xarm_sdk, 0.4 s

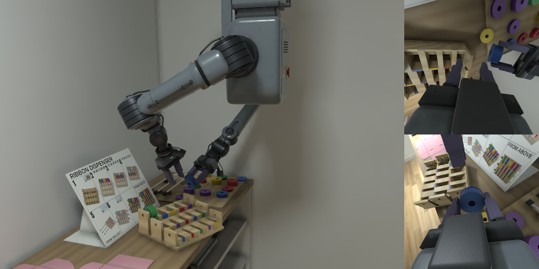R 319 -182 136, 41 74 -53, 88 -48 0, 57. L 357 -85 172, -19 -34 -92, -44 -81 39, 44. Base. Camera -230 1409 677, 29 -94 -20, -96 -29 -3
right.set_servo_cartesian([318.6, -182.5, 135.9, -179.9, -58.2, 61.1])
right.set_gripper_position(514)
left.set_servo_cartesian([356.6, -84.6, 171.9, 157.0, 0.4, -28.7])
left.set_gripper_position(394)
base.move(0.0, 0.0, 0.0)

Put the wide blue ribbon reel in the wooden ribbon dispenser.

right.set_servo_cartesian([318.7, -182.5, 136.2, -180.4, -58.4, 61.5])
right.set_gripper_position(426)
left.set_servo_cartesian([339.6, -145.8, 181.0, 148.6, 0.0, -29.1])
base.move(0.0, 0.1, 0.0)
